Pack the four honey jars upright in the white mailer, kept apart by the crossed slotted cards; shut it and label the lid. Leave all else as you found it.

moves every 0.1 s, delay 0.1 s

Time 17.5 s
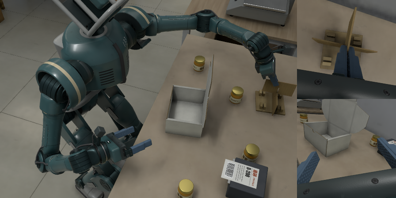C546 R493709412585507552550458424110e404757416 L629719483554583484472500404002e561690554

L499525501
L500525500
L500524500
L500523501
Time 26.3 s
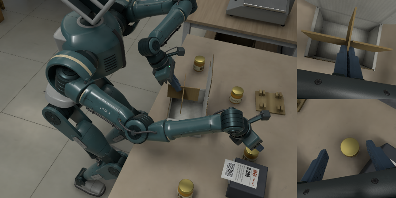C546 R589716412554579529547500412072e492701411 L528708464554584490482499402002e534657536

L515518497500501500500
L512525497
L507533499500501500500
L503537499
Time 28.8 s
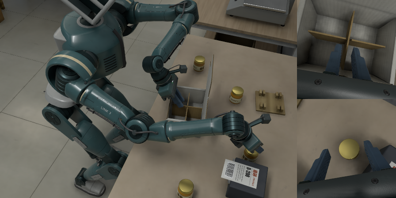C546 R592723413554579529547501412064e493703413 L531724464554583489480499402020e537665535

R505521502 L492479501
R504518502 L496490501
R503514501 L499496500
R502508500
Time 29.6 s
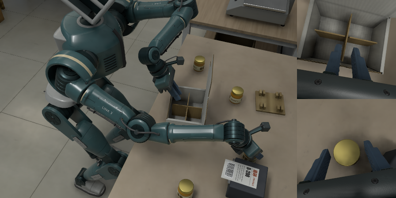C546 R594732414554579529547500411064e493705415 L528718464554583489480500402020e536662535

R499500500500500500460
R500500500500500500460
R500500500500500500490
R500500500500500500490
R500500500500500500490
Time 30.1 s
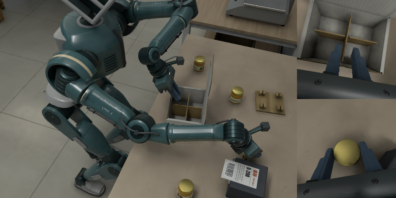C546 R594732414554579528546500411048e493705415 L528718464554583489480500402020e536662535

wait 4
R500491500 L504500507500503500540
R499481500 L510499516500505500540
R497467499 L517499528500508500540
R490459496500501499500 L521498537500511499540
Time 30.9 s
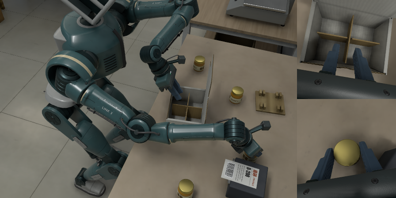C546 R594729414554579528546500411048e493704415 L530718467553584487477500403031e537662539

R478460490500504499500 L525499543500514499500
R466466486500506500500e480513478 L526499546500514500500
R457475483500507500500 L527499547500514500500
R452479483501507500500 L527498547500514500500e490510577
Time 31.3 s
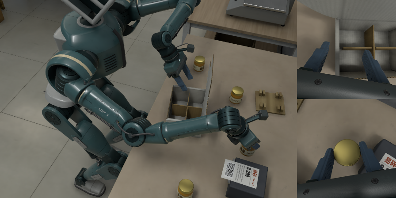C546 R585714410556579525542500409048e489704408 L540717484551583477459500409067e542664565

R448484485501507500500 L527498547500514500500e482511576
R446488489500508500500 L527499547500515499500
R445493494500508500500 L529499545500516499500
R444495498501508500500e458515478 L531499541500516500500
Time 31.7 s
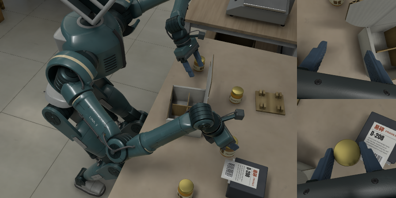C546 R561706403559579518530499405048e471714395 L552717506544582465439499421071e531672603

R444498503501508500500e454508477 L535498529500517500500
R446499509500509500500e450500476 L537499514500518499500
R453500521500509500500e459497482 L539499494500519499500
R462500533501510500500e472493487 L540500479500518499500
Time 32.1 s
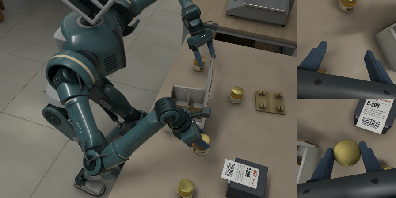C546 R539705406561579510518499402048e453715386 L567716515535582455421499438071e526676611

R477501545501510501500e496492495 L538500466500517499500
R491499552500509500500e516485500 L536500460500516499500
R502499556500508500500e529479503 L533500458500514499500
R506499555501508500500e535474506 L529500461499512499500
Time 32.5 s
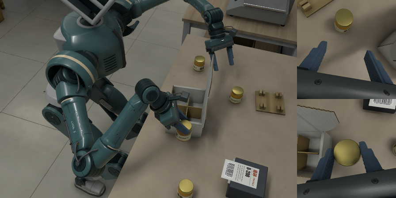C546 R530706422561579503506499400048e453712385 L581716504525582448410499456071e534676599

R508499555501508499500e540471511 L522500470499510499500
R508498555500508499500e543469515 L515500480500507499500
R507498556500507499500e545465522 L507499490
R507498555500507500500e544462526
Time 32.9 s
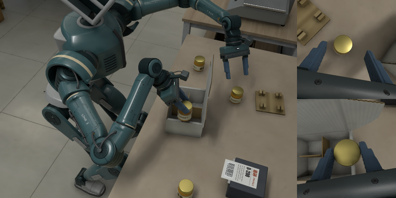C546 R533706444561579496494500400048e469700389 L591716491517581445405500470071e541677585

R507498552501507500500e540458530
R507498547501507500500e533458531
R505499536500505499500e523465526
R503499525500504499500e514474518
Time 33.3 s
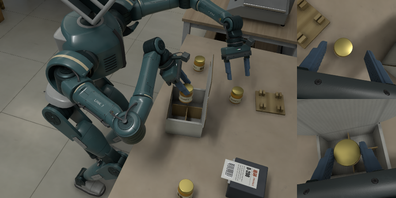C546 R536706466560579490484500401048e486683401 L592716490518581445405500470071e541677584

R501499512e506485510
hold
hold
hold
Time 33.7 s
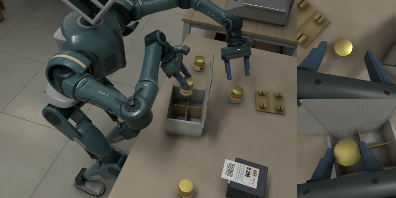C546 R536706473560579488481500402048e490676407 L592716490518581445405500470071e541677584

R507502499500499500500
R516505498
R525509496501499500500
R528513496501499500500
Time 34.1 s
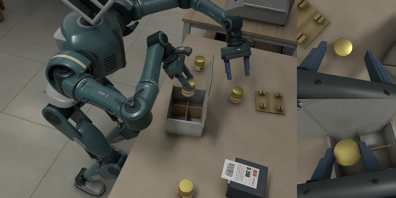C546 R541707472560579489482500402048e490678407 L592716490518581445405500470071e541677584

R521521497
R510527499500499500500
R502533500
R500534500
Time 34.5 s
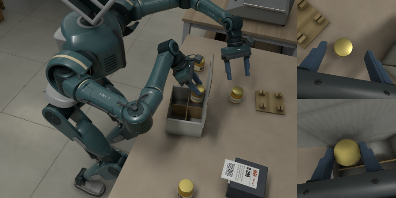C546 R548717471560579490483501401048e490685406 L592716490518581445405500470071e541677584

R500531500
R499525500
R499519500
R499514500
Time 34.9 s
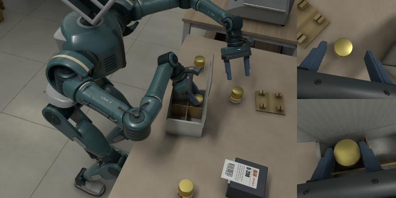C546 R548728471560580491483501401048e490690406 L592716490518581445405500470071e541677584

R500507500
hold
hold
R500501500500500500510
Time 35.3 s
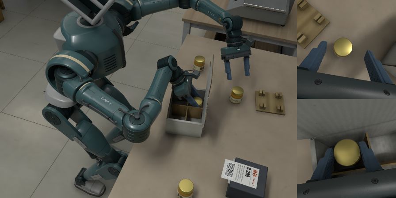C546 R548732471560579491483501402048e490692406 L591716490518581445405500470071e541677584

R500500500500500500506
R500499500
hold
hold
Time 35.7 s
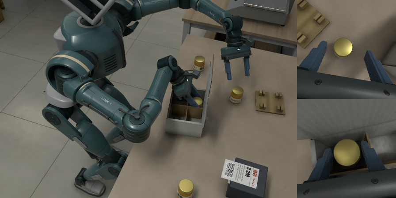C546 R548731471560579491483501402054e490692406 L591716490518581445405500470071e541677584

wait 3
R497493501 L501506498500500500493
R494485501 L503513496
R491475502 L504521493
R489470502 L505525492
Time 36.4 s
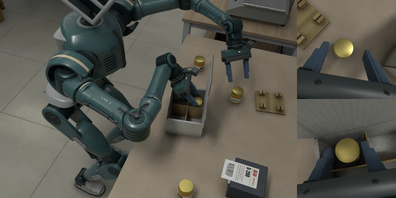C546 R546726472560579491483501401054e490689406 L593721489518581445405500470064e542679582

R490472502 L504525492
R492480502e500486500 L503522494
R496490501 L501517496
L501513498
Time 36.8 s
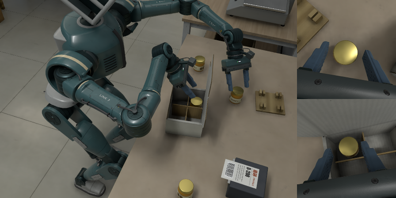C546 R543717472560579491483501401054e490684406 L594729486518581445405500470064e543683580

R500500500 L500508498
hold
L500500500
L500500501500500500460
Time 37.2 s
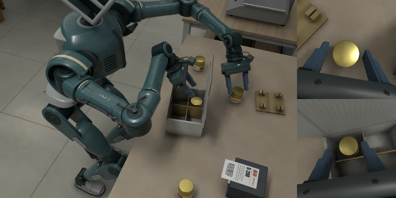C546 R543717472560579490483501401054e490684406 L594732486518581445405500470064e543685579

L500500500500500500460
L500500500500500500460
hold
L500500500500500500460
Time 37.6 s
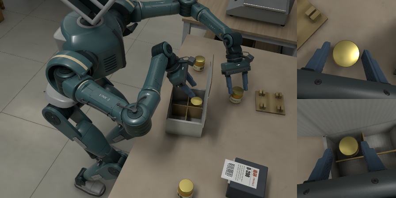C546 R543717472560579490483501401054e490684406 L594732486518581445405500470056e543685579

L500500500500500500460
L500500500500500500490
L500500500500500500490
L500500500500500500490
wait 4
R499500492500500500518 L500490500
R497500482500501500500 L500480501
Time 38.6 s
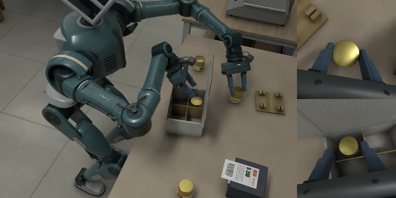C546 R543717472560579490483501401054e489684405 L594732486517581445405500470048e543684579

R494499469500502500500 L499465503499499500500
R492499459500503501500 L496457510499497500500
R491499452501503501500 L490457524499494500500
R490500448501503501500 L484463537500490500500e485479539
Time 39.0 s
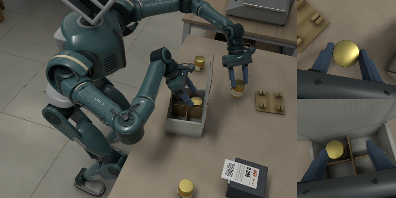C546 R540717458559580489480501402072e478685394 L593718489519581445405500467048e541678584

R490500447500504501500 L477472543500487500500
R490499446500504501500 L470477543500486500500
R490499446500504501500 L461485538500486500500
R489500446500504502500e456498482 L453491531500486500500
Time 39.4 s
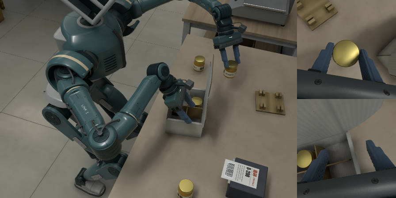C546 R537717436558581486475502403072e460686383 L582707506529581449413500451048e532672603

R490500446500504502500 L447496523500486501500
R490500446500504501500 L446499517500485501500
R490500446500504501500 L446500506500484500500
R489500446500504501500 L447500492500483500500e504483489
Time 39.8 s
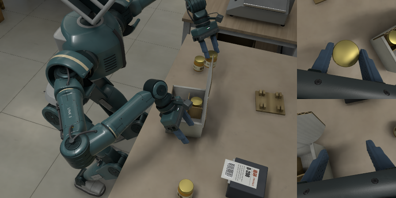C546 R533717417555582484470501405072e446686378 L563706514537581455423500436048e525672611

R490499446500503501500 L456499474500482500500e519473463
R490499447500503501500 L466499459500483500500e528469440
R490500450500504501500 L476499449500484500500e528470425
R491500455500504501500 L483499445500486500500e520473420
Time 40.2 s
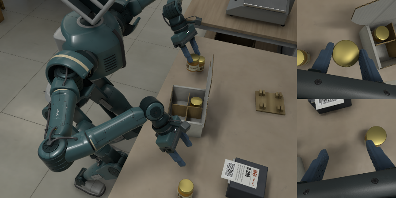C546 R529716392553583481465501406072e430686376 L544706503548581467444500417048e534659590

R493500465 L486499444499486500500e511478420
R496500477 L486498445499487500500e503484422
R497500489500501500500 L486498445499487500500e495488424
L486499445500487500500
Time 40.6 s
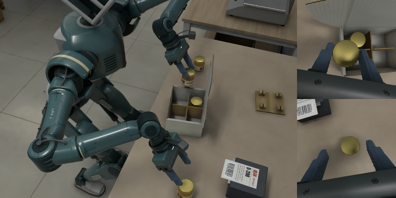C546 R527716379552583480463501407072e426686376 L538706480553582478461500408048e537652557

L486499447500487500500
L487499452500489500500
L490499463499492500500
L493499475499494500500
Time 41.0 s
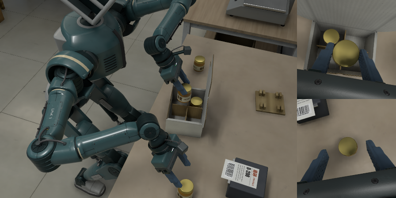C546 R527716378552583479462501408072e426686376 L534706461556582487477500403048e532651537

L497498488
R500500500
L500499500
hold
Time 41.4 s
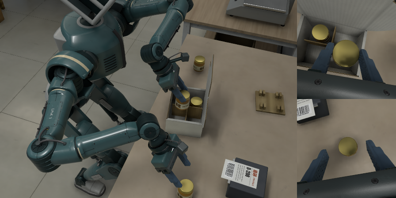C546 R527716378552583479462501408072e426686376 L532706454557582489482500402048e529652529

L501499500
L508501499
L517503496
L526507494500500501500
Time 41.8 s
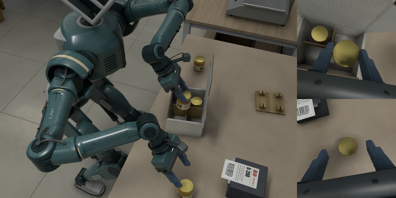C546 R527716378552583479462501408072e426686376 L535706453557582489482500402048e529653529

L530510492499501501500
L524518494
L514526496
L504532498500500500500
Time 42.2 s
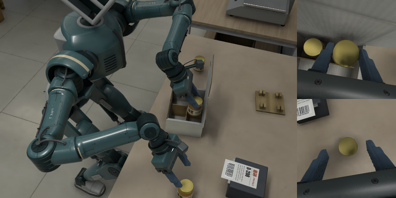C546 R527717378552583479462501408072e426686376 L545712451556582488481499402048e532657530

L500534499
L498532500
L499527500
L499520500
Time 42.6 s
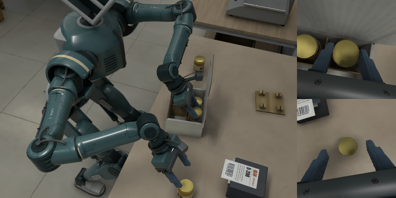C546 R527717378552583479462501408072e426686376 L545728450555582488481499402048e534665528

L499514500
L499507500
hold
hold
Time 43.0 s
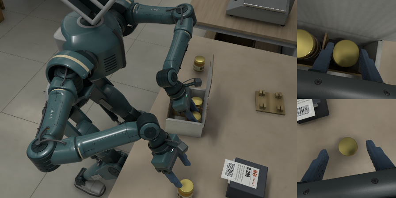C546 R527716378552583479462501408072e426686376 L545732450556582488481499402048e534667527

L500499500500500500510
L500498501500500500506
hold
hold
hold
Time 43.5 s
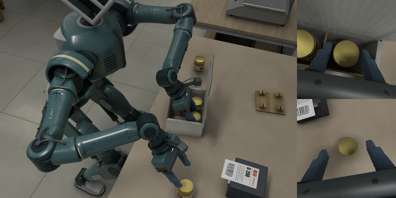C546 R527716378552583479462501408072e426686376 L545731450556582488481499402054e534667527

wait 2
R502506499500500501492 L497493500
R505513499 L494485501
R507521498 L491476501e496483503
R508525498499500500500 L489471502
